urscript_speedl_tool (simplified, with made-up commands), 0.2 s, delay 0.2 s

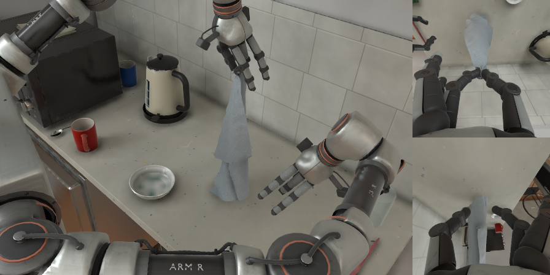R 215 655 664, -34 88 32, -69 -1 -72, 40, tips 0 -30 145, 23 102 129, 0 28 147, -23 103 129. L 76 425 826, 17 97 19, -64 -4 77, 0, tips 0 8 145, 23 -78 145, 0 -8 147, -23 -77 145. Base. Camera 857, 1 61 79, 100 -1 0

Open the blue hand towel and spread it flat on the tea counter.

right: speedl(in_tool([0.000, 0.000, 0.000, 0.00, 0.00, 0.00]), a=5)
right: rq_move(174)
right: set_thumb([0.000, 0.000, 0.000])
right: set_index([0.000, 0.000, 0.000])
right: set_middle([0.000, 0.000, 0.000])
right: set_ring([0.000, 0.000, 0.000])
left: speedl(in_tool([0.000, 0.000, 0.000, 0.00, 0.00, 0.00]), a=5)
left: rq_move(255)
left: set_thumb([0.000, 0.000, 0.000])
left: set_index([0.000, 0.000, 0.000])
left: set_middle([0.000, 0.000, 0.000])
left: set_ring([0.000, 0.000, 0.000])
set_base([0.000, 0.000, 0.00])
